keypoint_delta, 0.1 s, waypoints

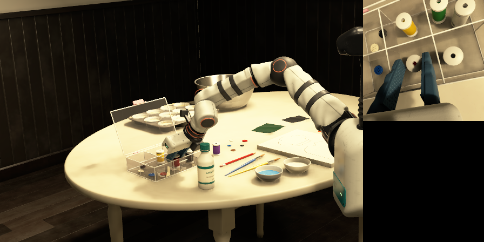R -39 594 1670, -44 76 47, 73 0 68, 36. Camera 638, -1 28 96, 100 5 0

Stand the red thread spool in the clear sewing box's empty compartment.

R500500500500500500500500499
